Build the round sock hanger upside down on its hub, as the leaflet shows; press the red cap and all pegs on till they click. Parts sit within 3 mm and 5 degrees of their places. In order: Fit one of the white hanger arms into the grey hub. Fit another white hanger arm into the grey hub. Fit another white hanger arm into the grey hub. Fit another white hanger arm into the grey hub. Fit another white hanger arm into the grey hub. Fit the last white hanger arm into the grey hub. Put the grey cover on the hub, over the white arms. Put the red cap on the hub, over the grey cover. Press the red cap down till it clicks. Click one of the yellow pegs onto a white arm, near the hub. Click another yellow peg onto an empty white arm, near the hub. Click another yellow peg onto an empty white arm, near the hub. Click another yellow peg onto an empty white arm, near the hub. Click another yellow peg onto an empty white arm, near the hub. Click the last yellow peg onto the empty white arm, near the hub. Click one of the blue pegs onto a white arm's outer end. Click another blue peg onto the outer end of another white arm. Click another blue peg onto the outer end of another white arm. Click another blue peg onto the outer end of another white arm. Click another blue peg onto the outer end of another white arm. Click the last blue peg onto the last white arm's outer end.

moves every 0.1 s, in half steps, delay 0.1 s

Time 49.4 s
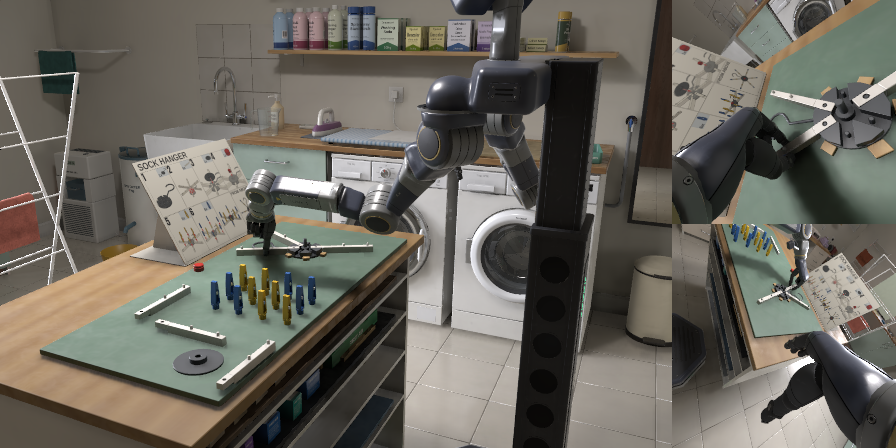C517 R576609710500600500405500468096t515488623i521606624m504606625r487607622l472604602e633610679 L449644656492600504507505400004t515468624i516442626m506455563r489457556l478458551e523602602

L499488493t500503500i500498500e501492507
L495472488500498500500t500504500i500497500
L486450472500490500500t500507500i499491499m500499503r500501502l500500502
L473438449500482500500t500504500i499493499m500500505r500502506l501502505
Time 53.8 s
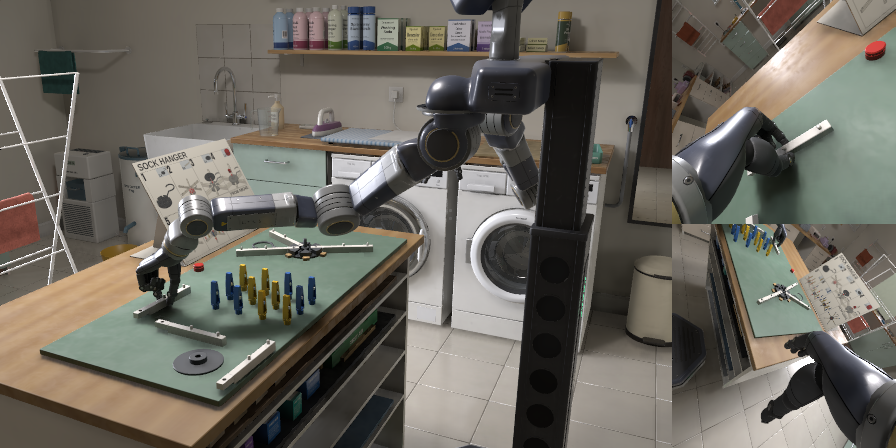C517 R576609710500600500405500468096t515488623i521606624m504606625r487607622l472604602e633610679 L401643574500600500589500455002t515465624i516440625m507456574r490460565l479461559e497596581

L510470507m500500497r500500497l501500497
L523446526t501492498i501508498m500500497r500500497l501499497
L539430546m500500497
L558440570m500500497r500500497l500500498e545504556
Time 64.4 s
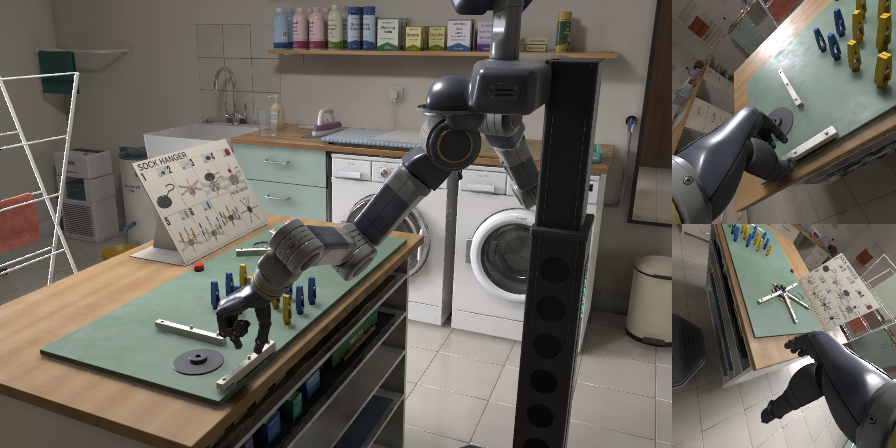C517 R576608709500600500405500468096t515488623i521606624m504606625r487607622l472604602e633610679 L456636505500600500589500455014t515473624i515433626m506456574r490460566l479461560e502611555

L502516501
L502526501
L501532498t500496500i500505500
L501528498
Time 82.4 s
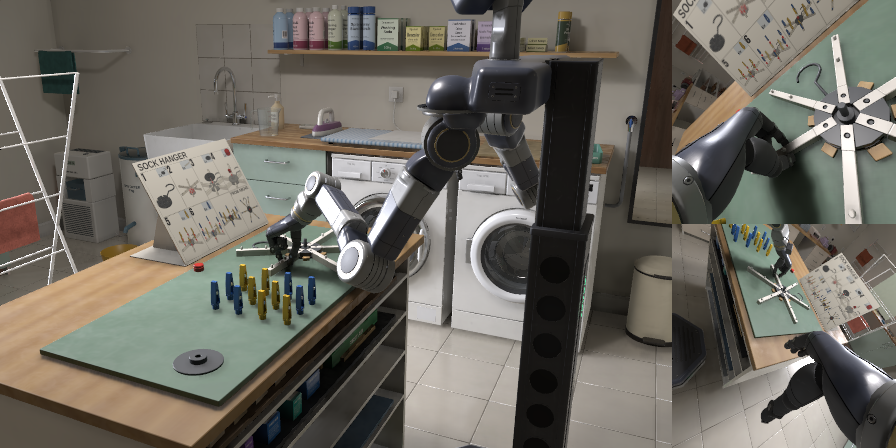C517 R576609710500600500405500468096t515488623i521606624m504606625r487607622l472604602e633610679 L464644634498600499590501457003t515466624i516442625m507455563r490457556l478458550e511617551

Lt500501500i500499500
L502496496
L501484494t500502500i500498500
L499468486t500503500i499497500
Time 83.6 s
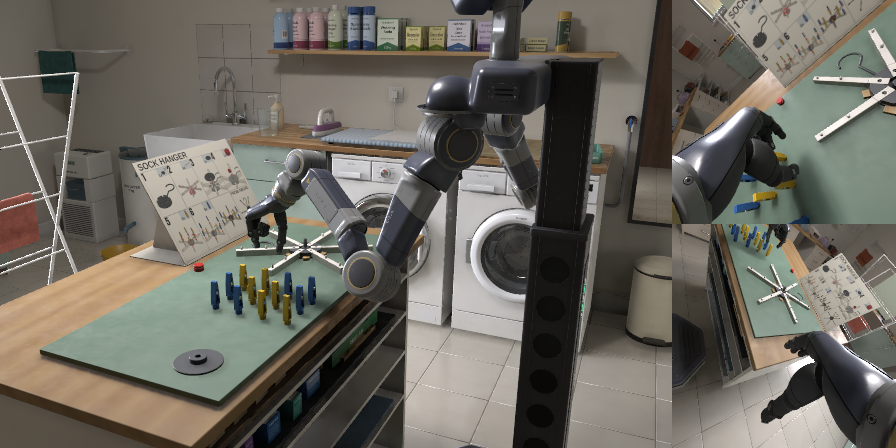C517 R576608709500600500405500468096t515488623i521606624m504606625r487607622l472604602e633610679 L454623598498600500587501451029t515484624i515423625m506456573r490459564l479461558e517618533

L469500379500506500500l500500501
L470500377499508497500r500501501e523494458
L470498377499508497500r500501501e515488456
L469498377500506500500e510488460
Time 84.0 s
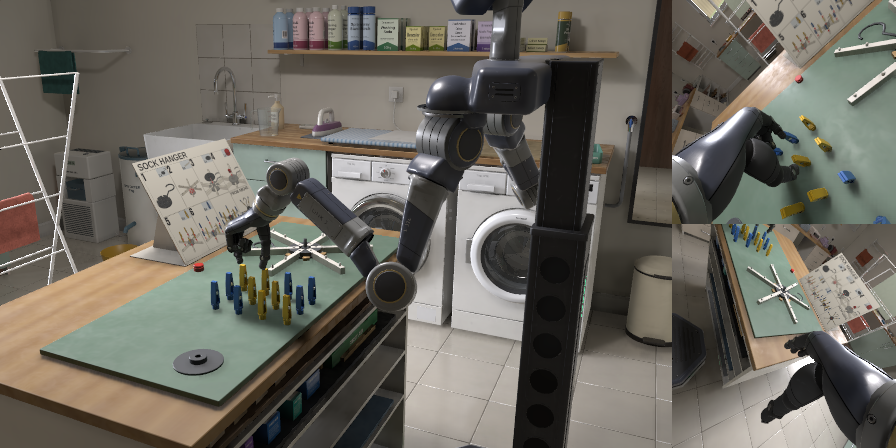C517 R576608710500600500405500468096t515488623i521606624m504606625r487607622l472604602e633610679 L447623571499600500584501446030t515484624i515423625m506456574r490459565l478461559e523617524

L469500379500506500500e505486462
L469500379498506499500e498480461
L470500377498506499500e496474461
L470506377500506500500e493472462
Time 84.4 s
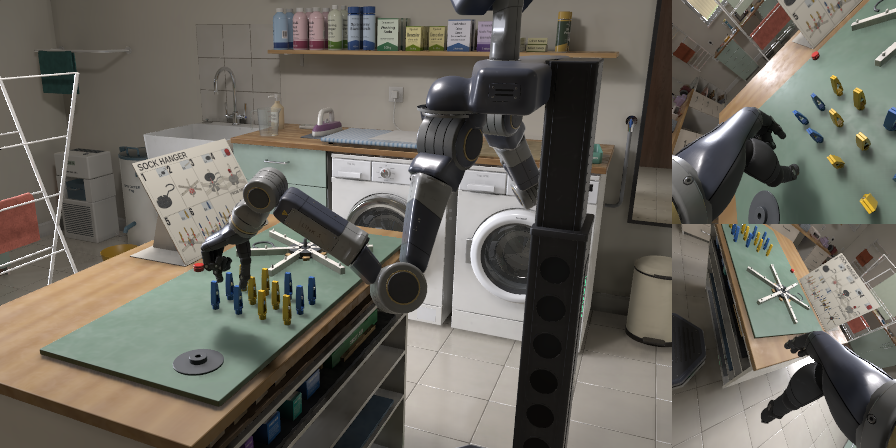C517 R576608709500600500405500468096t515488623i521606624m504606625r487607622l472604602e633610679 L441623548500600500582500443030t515484624i515423625m506456574r490460566l478461560e524615517

L471522380500508500500e493474467
L473538386500506500500e493476471
L477550404499504502500
L482556427499504502500
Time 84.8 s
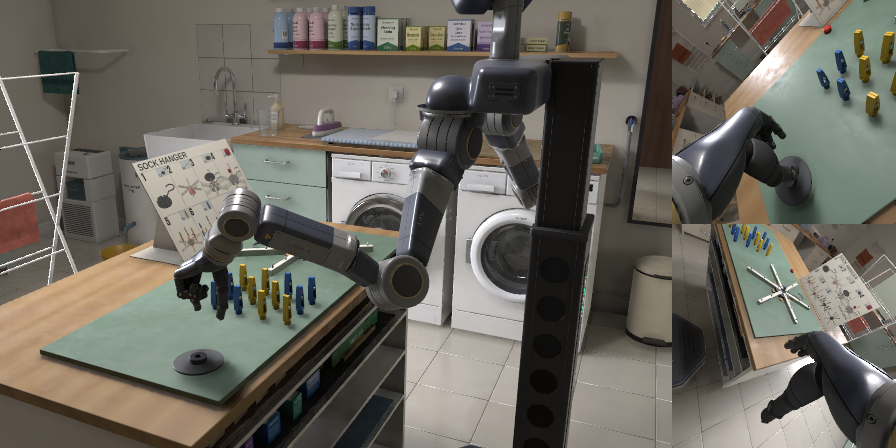C517 R576608709500600500405500468096t515488623i521606624m504606625r487607622l472604602e633610679 L435628521500600500579500439030t515484624i515423625m506456574r490460566l478461560e522609510

L491544457
L496526482
L500512496
hold
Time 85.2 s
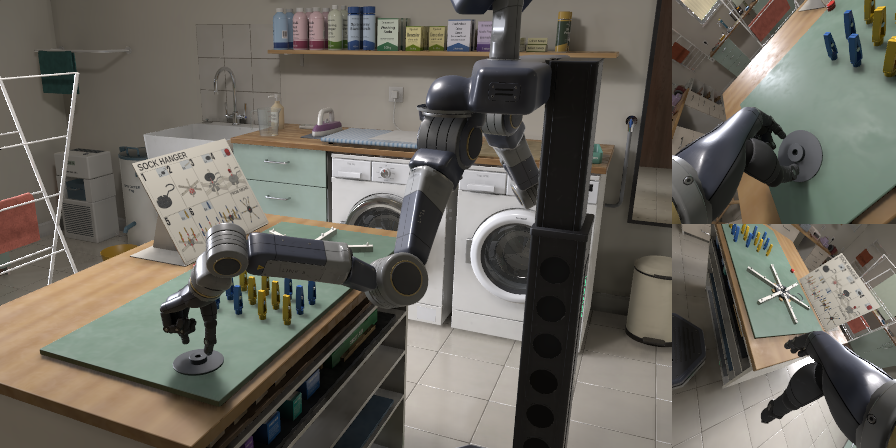C517 R576608709500600500405500468096t515488623i521606624m504606625r487607622l472604602e633610679 L432638510500600501578500437030t515484624i515423625m506456574r490460566l478461560e521607509

hold
hold
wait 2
L504498502
hold
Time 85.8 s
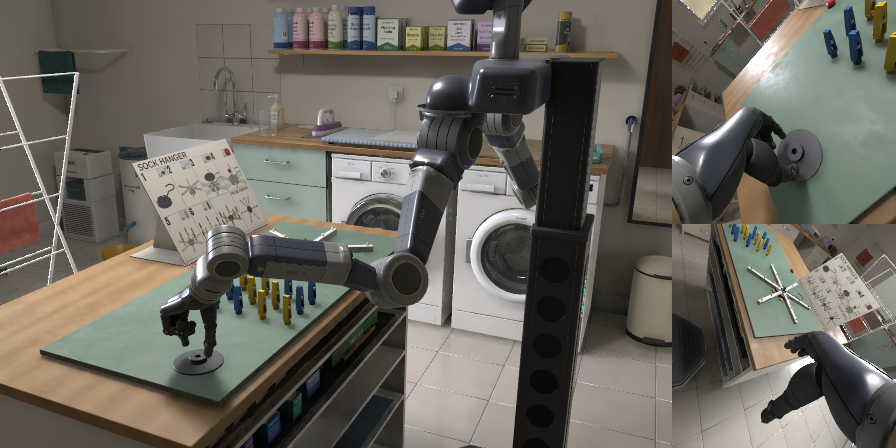C517 R576608709500600500405500468096t515488623i521606624m504606625r487607622l472604602e633610679 L432638510500600500578500437030t515484624i515423625m506456574r490460566l478461560e521608509

L502498501
hold
hold
L500504500
L502510501
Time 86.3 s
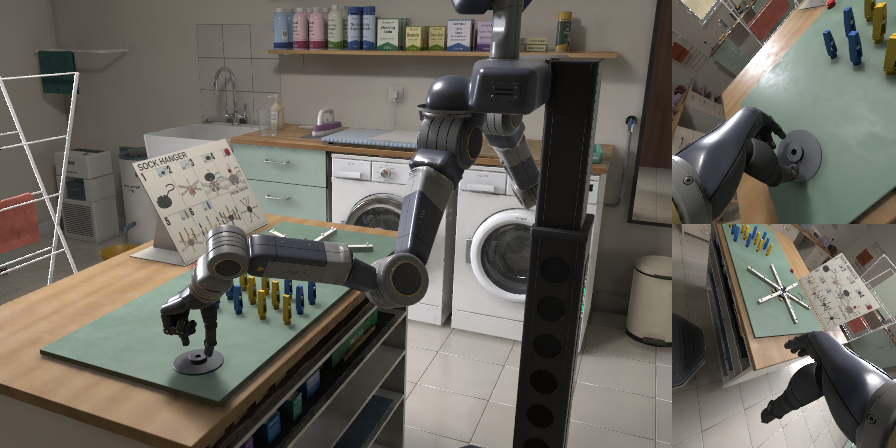C517 R576608709500600500405500468096t515488623i521606624m504606625r487607622l472604602e633610679 L432638511500600500578500437030t515484624i515423625m506456574r490460566l478461560e522608509

L502518501
L503522499t500495500i500504500
L503518499i500505500
L503512499t500495500i500505500
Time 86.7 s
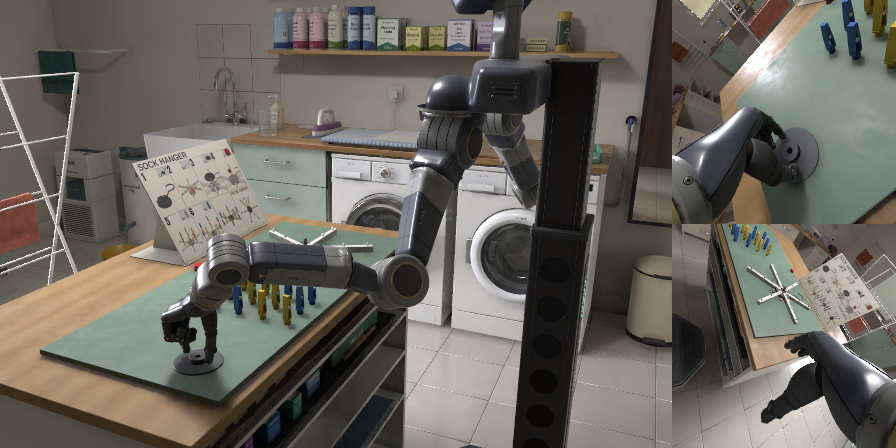C517 R576608709500600500405500468096t515488623i521606624m504606625r487607622l472604602e633610679 L432643511500600500578500437025t515481625i515426625m506456574r490460566l478461560e522609510

L502506501t500495500i500505500
Li500505500
Lt500495500i500505500
Lt500495500i500505500
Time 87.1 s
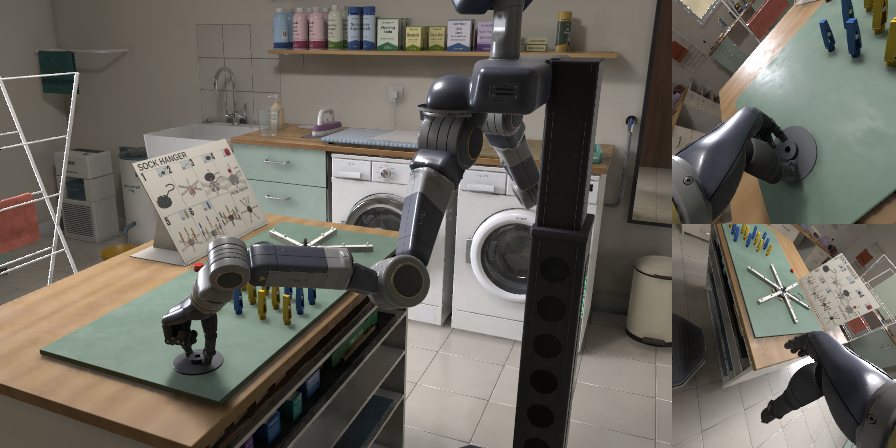C517 R576608709500600500405500468096t515488623i521606624m504606625r487607622l472604602e633610679 L432643511500600500578500438020t515478625i515430626m506456574r490460566l478461560e522609510

Lt500494500i500501500
Lt500494500
L503502499t501495499i501505499
L504490502t501491497i502512497m500500498r500500498l500500498
L506472510t501487496i502518495m500500497r500500497l501500497
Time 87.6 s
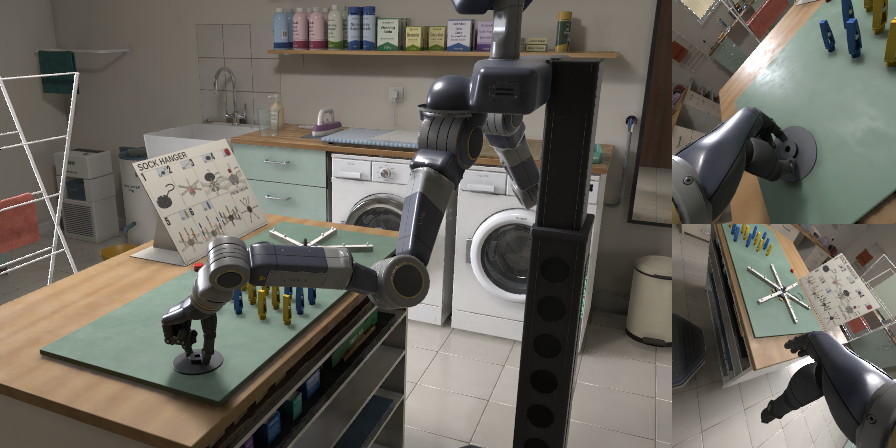C517 R576608709500600500405500468096t515488623i521606624m504606625r487607622l472604602e633610679 L432643511500600500578500437016t515474625i515431626m506456574r490460566l478461560e522609510

L510442532500500500500t501488497i502514496m500500497
L521420559t501492498i501508498m500500497r500500497l501499497
L530420589i501507499m500500497r500500497e503506504
L535434609t501491498i500508498m500500497l500500498e502510513
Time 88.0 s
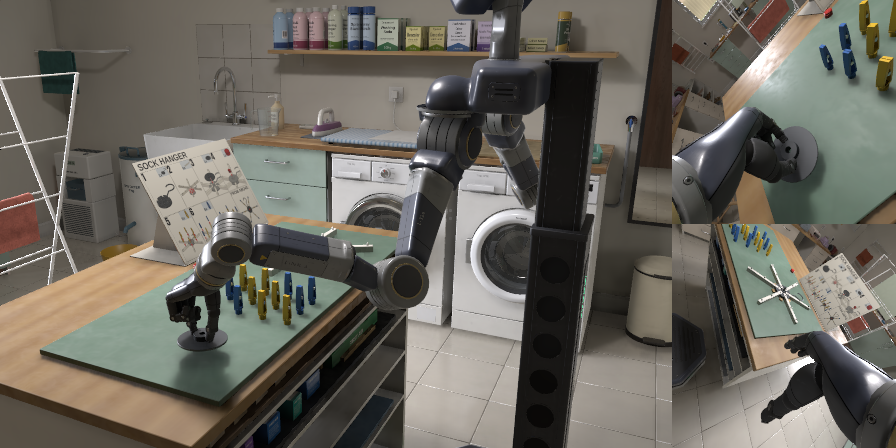C517 R576608709500600500405500468096t515488623i521606624m504606625r487607622l472604602e633610679 L434632518500600500578500437015t515475624i516433625m506456571r490460563l479461556e522609511

L537460617t501489498i501510498m500500497r500500497l500500498e503518524
L538484620t501488498i501512497m500500497l500500498
L537496617t501487497i502513496m500500497r500499497l500499498
L537498617t501485496i502515496m500500497l500499498
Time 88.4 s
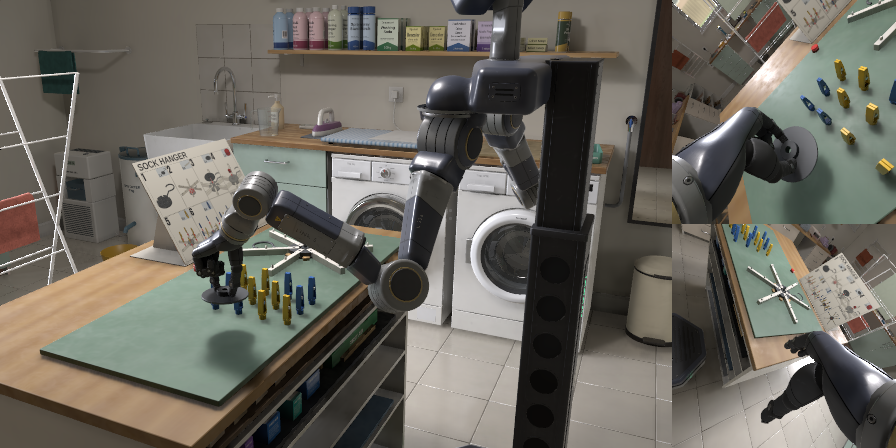C517 R576608709500600500405500468096t515488623i521606624m504606625r487607622l472604602e633610679 L442623547500600500578500438015t515475624i515433625m506456566r490460559l479460553e524615518

L539498618m500500497
L539498618i502514496m500499498r499499499l500499499e493510530
L537500617502502501500l500499499e485506528
L537500617e479504532
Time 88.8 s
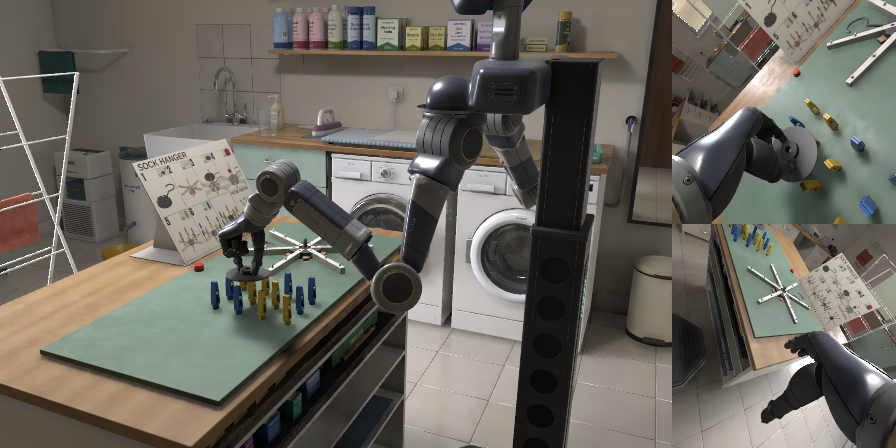C517 R576608710500600500405500468096t515488623i521606624m504606625r487607622l472604602e633610679 L449622570500600500578500438015t515474624i515433625m506456563r490459557l478459552e523617523

L538498620t501488497i502512497r500499499
L537498617t501490498i502511498
L537500617t501494499i501506499r500499499
L537500617m500500501r500499500l500500501
